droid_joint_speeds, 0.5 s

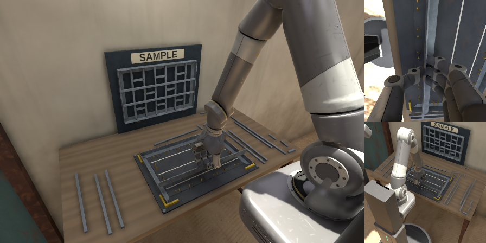R joints -9 27 1 137 -5 15 6, 434 64 79, 7 1 -100, 100 3 7, 0, tips 0 -11 175, 30 9 178, 0 9 178, -30 9 177. Torso joints 808. Base. Camera -67 455 680, 75 -39 -53, -44 -90 3

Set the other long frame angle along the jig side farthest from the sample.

[0.08, -0.01, 0.04, 0.04, -0.01, -0.04, -0.08, 1.00, 0.000, 0.000, 0.000, 0.000, 0.000, 0.000, 0.000, 0.000, 0.000, 0.000, 0.000, 0.000, 0.000, 0.000, 0.000, 0.000]
